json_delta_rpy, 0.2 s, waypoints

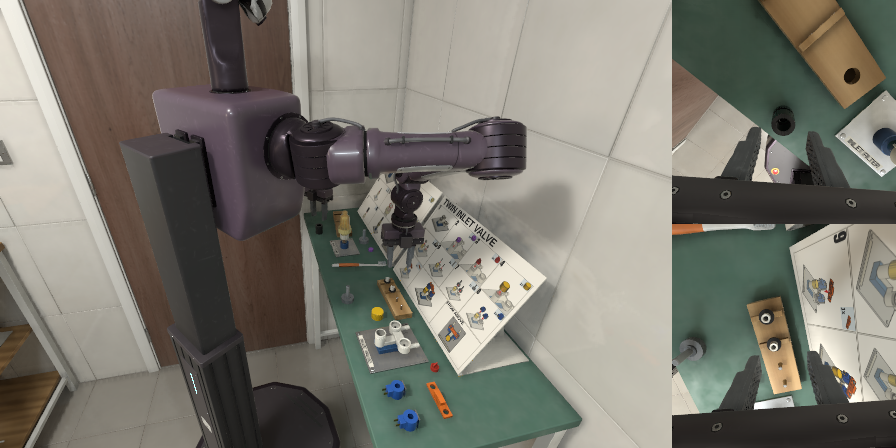R 384 -238 120, 0 0 -100, 72 -70 0, 45. L 497 194 82, 0 0 -100, 1 -100 0, 44. Base. Camera -348 -632 701, 66 57 -49, 66 -75 0

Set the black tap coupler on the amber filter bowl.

{"right": {"position": {"x": 1.1, "y": -0.4, "z": -0.5}, "rotation": {"roll": 0.0, "pitch": 0.3, "yaw": 0.6}}, "left": {"position": {"x": 0.0, "y": 0.0, "z": -40.0}, "rotation": {"roll": 0.0, "pitch": 0.1, "yaw": -0.6}, "grip": 0.49}, "base": {"forward": 0.0, "left": 0.1, "turn_left": 0.0}}
